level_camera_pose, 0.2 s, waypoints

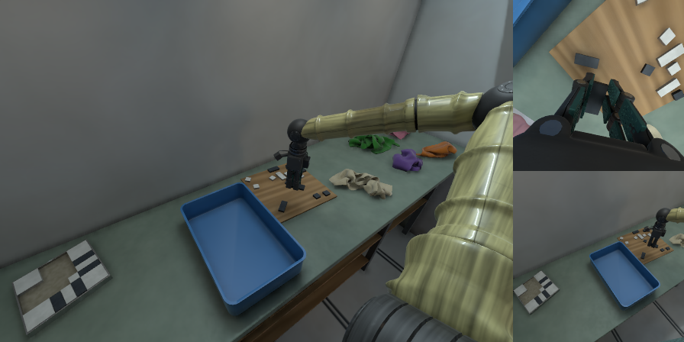R 147 581 691, 0 100 1, 39 -1 92, 25. Base. Camera 707, 0 60 80, 100 1 0
R537645423500600501539499592025 B500500500

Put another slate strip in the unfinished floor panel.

R524641419499600501541500591020
